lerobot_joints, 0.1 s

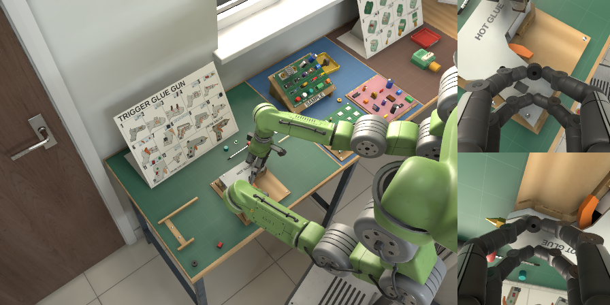R joints -16 -2 61 29 31 -101 -49, 541 -69 813, 7 1 -100, -12 99 0, 14, tips 18 -15 146, 18 15 146, -18 6 143, -18 -6 143. L joints -2 -32 80 35 58 -89 36, 472 57 815, 14 -51 -85, -97 -25 -1, 14, tips 18 15 146, 18 -14 146, -18 -6 142, -18 6 142. Torso joints 747. Base. Camera 122 643 2009, 36 -46 -81, -80 -61 0
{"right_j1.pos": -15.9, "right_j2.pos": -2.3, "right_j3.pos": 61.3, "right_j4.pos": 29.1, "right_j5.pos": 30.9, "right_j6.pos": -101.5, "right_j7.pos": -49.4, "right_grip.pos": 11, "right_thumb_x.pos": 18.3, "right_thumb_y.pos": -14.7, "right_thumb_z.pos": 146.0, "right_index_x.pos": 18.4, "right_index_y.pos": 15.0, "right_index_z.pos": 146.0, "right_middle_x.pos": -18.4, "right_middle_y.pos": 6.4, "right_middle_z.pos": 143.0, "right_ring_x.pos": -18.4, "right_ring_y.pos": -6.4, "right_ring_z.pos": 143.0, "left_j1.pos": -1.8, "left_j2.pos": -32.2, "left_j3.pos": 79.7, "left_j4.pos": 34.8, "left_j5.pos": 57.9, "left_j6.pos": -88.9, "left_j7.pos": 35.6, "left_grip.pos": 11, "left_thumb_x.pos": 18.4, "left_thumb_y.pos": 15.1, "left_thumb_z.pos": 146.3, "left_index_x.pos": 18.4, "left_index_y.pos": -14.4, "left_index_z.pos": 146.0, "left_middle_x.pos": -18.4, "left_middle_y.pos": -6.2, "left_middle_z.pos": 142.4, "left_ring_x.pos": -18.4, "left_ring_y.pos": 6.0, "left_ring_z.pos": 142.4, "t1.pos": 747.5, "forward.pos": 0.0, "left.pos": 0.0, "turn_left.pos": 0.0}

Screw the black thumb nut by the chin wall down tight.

{"right_j1.pos": -15.9, "right_j2.pos": -2.6, "right_j3.pos": 64.2, "right_j4.pos": 25.3, "right_j5.pos": 28.7, "right_j6.pos": -100.9, "right_j7.pos": -19.0, "right_grip.pos": 0, "right_thumb_x.pos": 18.5, "right_thumb_y.pos": -7.3, "right_thumb_z.pos": 143.3, "right_index_x.pos": 18.4, "right_index_y.pos": 2.5, "right_index_z.pos": 141.1, "right_middle_x.pos": -18.4, "right_middle_y.pos": 3.4, "right_middle_z.pos": 141.1, "right_ring_x.pos": -18.4, "right_ring_y.pos": -3.0, "right_ring_z.pos": 141.3, "left_j1.pos": -1.8, "left_j2.pos": -32.0, "left_j3.pos": 79.3, "left_j4.pos": 34.6, "left_j5.pos": 58.0, "left_j6.pos": -88.6, "left_j7.pos": 35.3, "left_grip.pos": 0, "left_thumb_x.pos": 18.4, "left_thumb_y.pos": 5.1, "left_thumb_z.pos": 142.0, "left_index_x.pos": 17.4, "left_index_y.pos": -2.4, "left_index_z.pos": 141.0, "left_middle_x.pos": -18.4, "left_middle_y.pos": -1.9, "left_middle_z.pos": 140.5, "left_ring_x.pos": -18.4, "left_ring_y.pos": 1.3, "left_ring_z.pos": 140.8, "t1.pos": 747.3, "forward.pos": 0.1, "left.pos": 0.0, "turn_left.pos": 0.0}
